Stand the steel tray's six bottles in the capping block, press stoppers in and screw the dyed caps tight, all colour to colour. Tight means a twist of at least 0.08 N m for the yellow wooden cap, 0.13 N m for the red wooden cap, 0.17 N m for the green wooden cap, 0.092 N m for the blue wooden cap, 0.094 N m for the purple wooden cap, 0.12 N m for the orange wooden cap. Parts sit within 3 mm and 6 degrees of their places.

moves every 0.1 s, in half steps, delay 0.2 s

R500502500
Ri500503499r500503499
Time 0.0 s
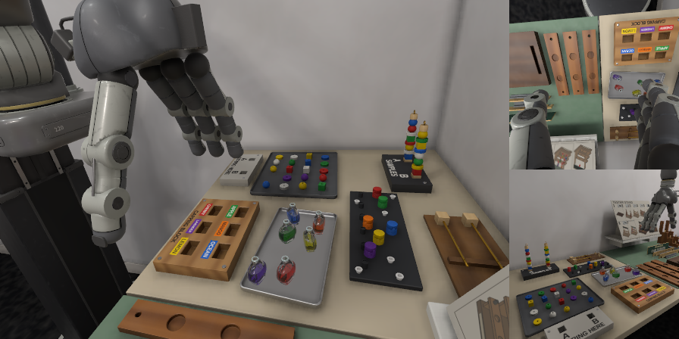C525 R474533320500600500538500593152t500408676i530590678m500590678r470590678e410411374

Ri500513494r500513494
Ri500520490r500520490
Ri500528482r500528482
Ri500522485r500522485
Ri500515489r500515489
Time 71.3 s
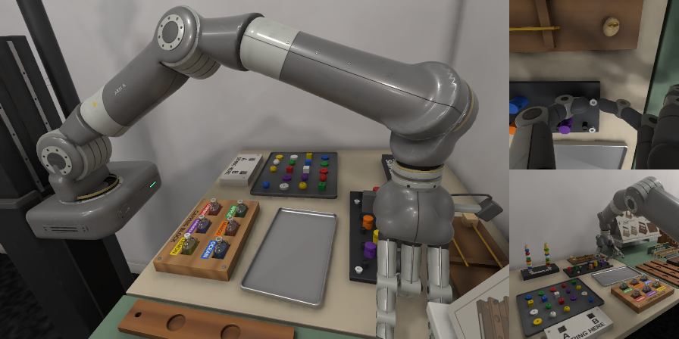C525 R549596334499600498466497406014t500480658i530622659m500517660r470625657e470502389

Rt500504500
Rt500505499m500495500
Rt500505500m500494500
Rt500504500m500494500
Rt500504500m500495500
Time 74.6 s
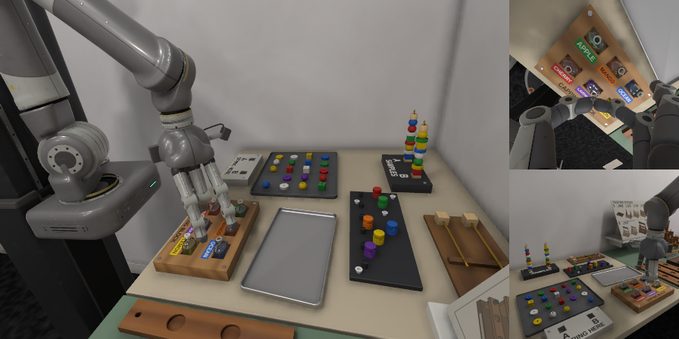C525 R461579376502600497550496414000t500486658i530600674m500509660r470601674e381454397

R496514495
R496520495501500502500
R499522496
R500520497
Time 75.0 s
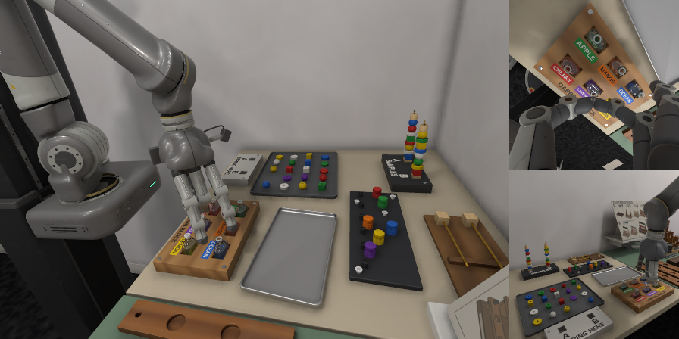C525 R460581376502600497550497413000t500486658i530600674m500509660r470601674e383454398

R499516498
R499512498
R498512501
hold
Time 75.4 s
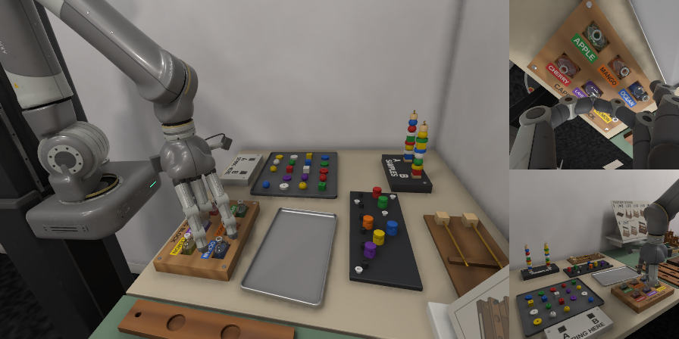C525 R460584375501600498550497414000t500486658i530600674m500509660r470601674e386454398

hold
hold
R500496500
R500484500
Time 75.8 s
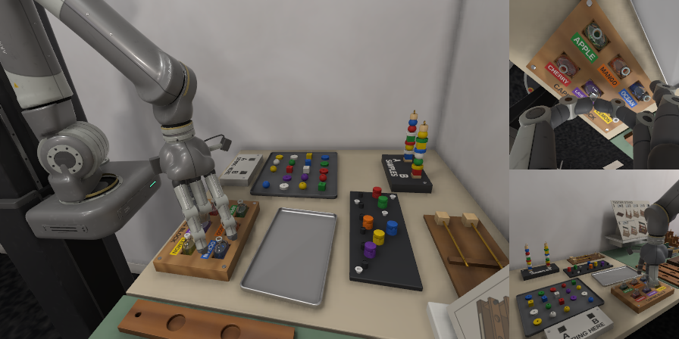C525 R460584375502600498550497413000t500486657i530600674m500510660r470601674e386454398

R500476500m500496498
R500476500i500502499r500501499
R503486500
Ri500503499r500502499
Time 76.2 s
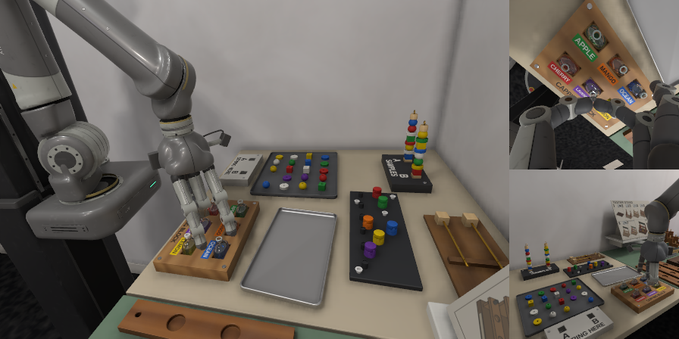C525 R460580375501600498550497413000t500486658i530600674m500509660r470601674e381454398

R500502500
hold
R499504498
R500512500i500501499r500501499
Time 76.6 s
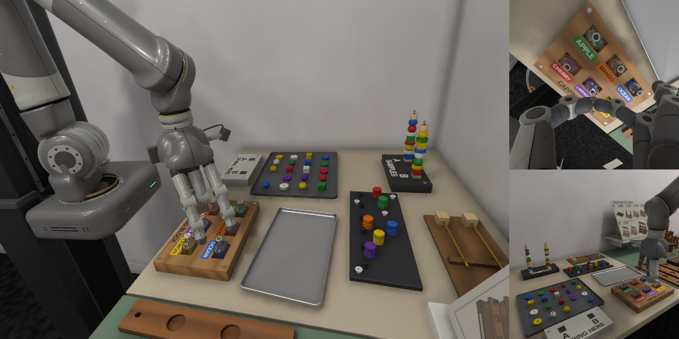C525 R460579375501600498550497413000t500486658i530604672m500509660r470603672e381454398

R498518501
R498522501
R500522500
R500518500
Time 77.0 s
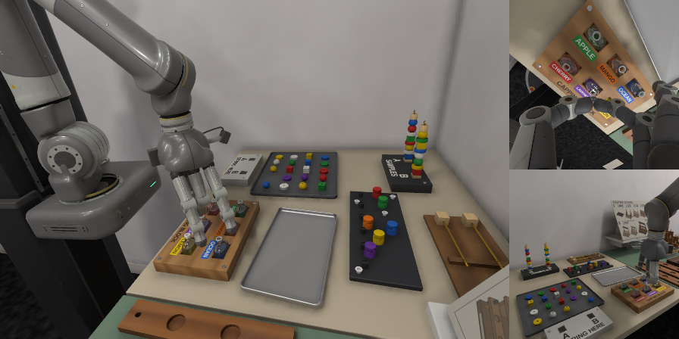C525 R460581375501600498550497413000t500486658i530604672m500509660r470604672e383454398

R500514500
R500510500
R500510500
Ri500498501r500498501
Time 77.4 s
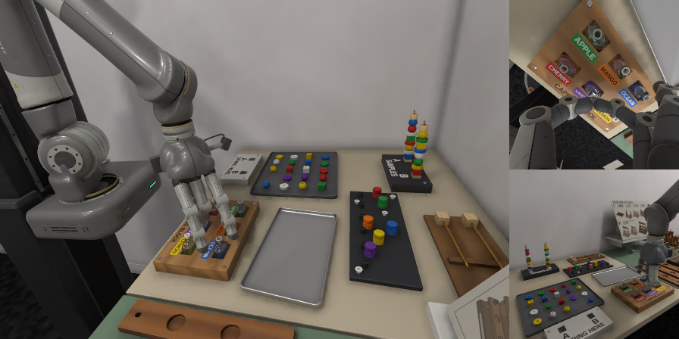C525 R460584375501600497550497413000t500486658i530605671m500509660r470604672e386454398

Ri500497502m500496498
Ri500496502m500496498r500497502
hold
hold
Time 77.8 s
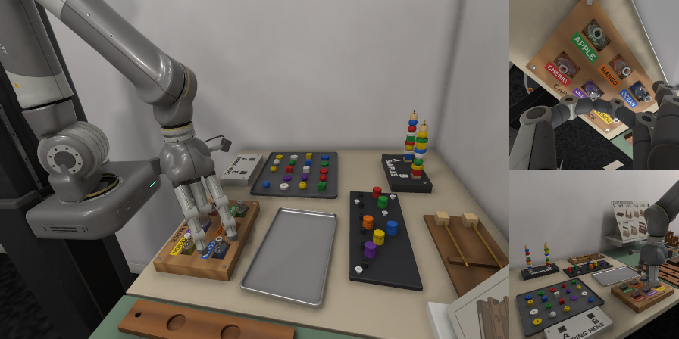C525 R460585375501600498550497413000t500487657i530603672m500508659r470603672e386454398

Rt500499500i500506497m500499499r500505497
Rt500496500i500516490m500505500r500516490
Rt500494501i500523484m500509501r500522484
Rt500494501i500516489m500510501r500517488
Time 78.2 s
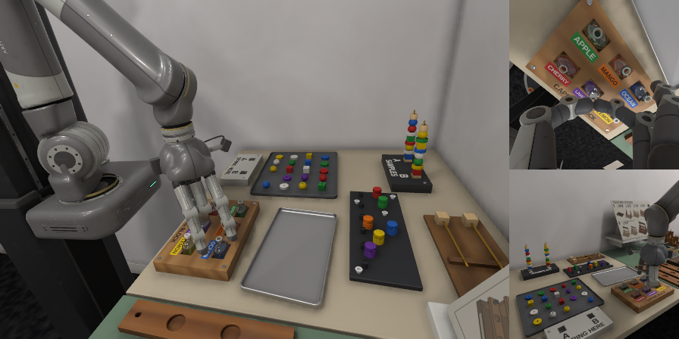C525 R460585375501600498550497413000t500486657i530606671m500509659r470606670e386454398

Rt500495501i500511491m500506501r500510491
Rt500497501
hold
Ri500504496
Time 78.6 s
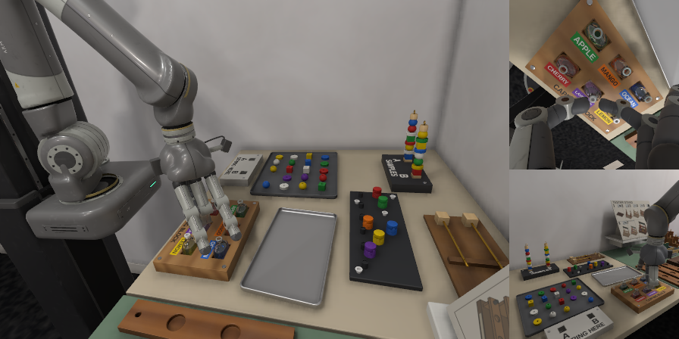C525 R460585375501600498550497413014t500480658i530622659m500517660r470622659e386454398

R500494500r500503497
R503486498499500498500r500503497
R511490489498500497500t500501500r500503497
R518502481496500498500r500503497
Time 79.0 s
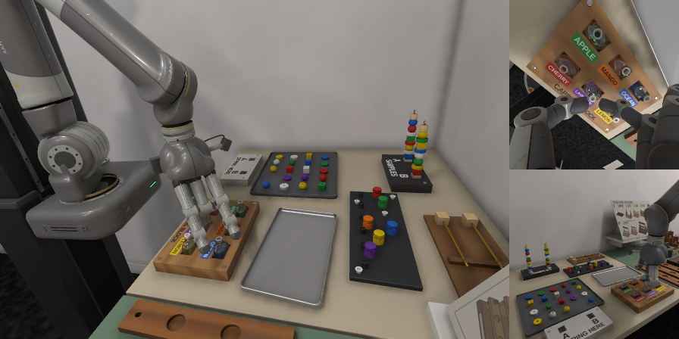C525 R460583375502600497550497413015t500480658i530622660m500517660r470619662e385454398

R516516485r500503497
R506522495499500498500
R500524500
R499530498t500499502
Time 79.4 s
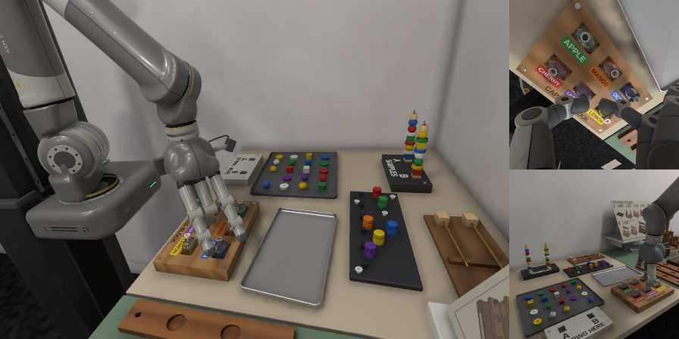C525 R463585372503600496550495414013t500481656i530622660m500517660r470616664e389454399

R502536496t500497504r500506495
R501536494
R501534494497500500500t500495509
Rt500494511r500505496
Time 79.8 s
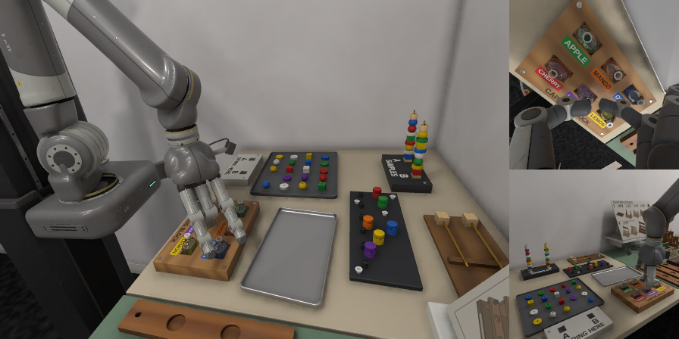C525 R463587373503600496550495413010t500484650i530622660m500517660r470617663e391454399

Rt500493513r500505496
Rt500491515r500505496
Rt500490516r500504496
R501524492t500489516
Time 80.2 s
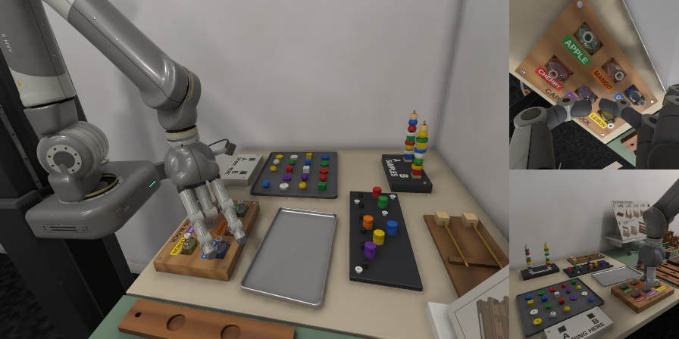C525 R463587373503600496550495413010t500484650i530622660m500517660r470622660e391454399

R502514493t500488516
R504498492t500488515
R510478493t500488513
R527470487497498500500t500490509
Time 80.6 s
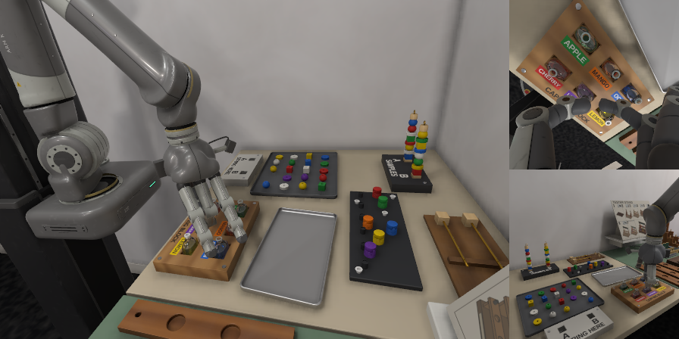C525 R464584372503600496550495413014t500480660i530622660m500517660r470624657e389454399

R561474474499494498500t500494503
R588490460500492500500t500505493
R602504452501492502500t500508490
R606512451500492500500
